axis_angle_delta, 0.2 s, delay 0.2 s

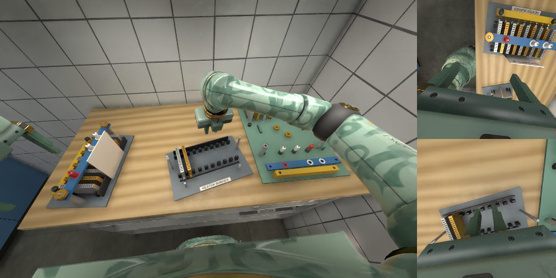R 493 -49 125, 26 5 -96, 17 -98 -1, 24. L 301 343 248, 1 0 -100, 98 -18 1, 110. Base. Camera 152 -7 517, 61 -6 -79, -10 -100 0

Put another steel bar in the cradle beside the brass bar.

right position: 8.2 -9.5 -0.1; rotation: -0.12 0.40 -0.91 5.6
base: 0.0 0.0 0.0
